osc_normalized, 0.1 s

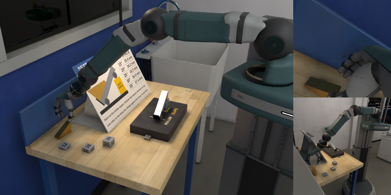R 306 -694 942, 14 1 -99, 13 -99 0, 44, tips 15 18 124, 21 76 125, 4 77 125. Base. Camera 852 273 1596, -65 -60 -46, -69 73 2

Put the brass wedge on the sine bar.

[0.014, -0.001, -0.036, 0.000, 0.000, 0.000, 0.09, 0.000, 0.000, 0.000, 0.000, 0.000, 0.000, 0.000, 0.000, 0.000, 0.000, 0.000, 0.000]
